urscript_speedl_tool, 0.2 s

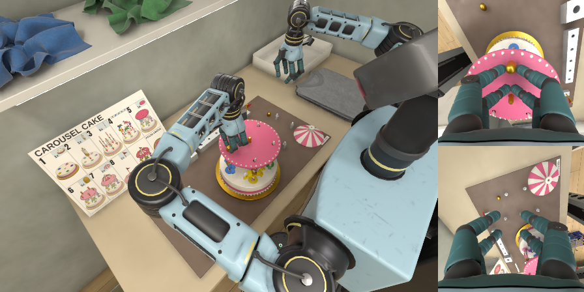R 229 546 757, 0 100 0, 48 0 -88, 31, tips 18 -24 131, 19 24 131, -19 24 131, -19 -24 131. L 15 592 468, 6 100 -4, -44 6 90, 15, tips 19 15 131, 19 -16 131, -19 -8 128, -19 7 128. Base. Camera 1664, -5 79 61, 100 6 0

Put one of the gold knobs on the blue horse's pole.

speedl(in_tool([0.000, 0.000, 0.000, 0.00, 0.00, 0.00]), a=5) # right
rq_move(182) # right
set_thumb([0.000, 0.000, 0.000]) # right
set_index([0.000, 0.000, 0.000]) # right
set_middle([0.000, 0.000, 0.000]) # right
set_ring([0.000, 0.000, 0.000]) # right
speedl(in_tool([0.002, 0.000, -0.038, -0.11, 0.11, 0.00]), a=5) # left
rq_move(205) # left
set_thumb([0.000, 0.013, 0.001]) # left
set_index([0.000, -0.012, 0.001]) # left
set_middle([0.000, -0.012, 0.002]) # left
set_ring([0.000, 0.017, 0.002]) # left
set_base([0.000, 0.000, 0.00])
